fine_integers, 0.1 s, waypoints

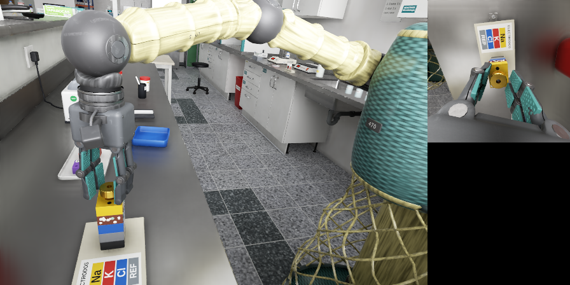R 885 257 137, 1 0 -100, 97 -25 1, 41. Camera 775 656 413, -15 -90 -42, -99 12 10
88515,25655,13652,24735,19249,40,4069

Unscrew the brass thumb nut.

88447,25630,13641,28445,13348,56,4072
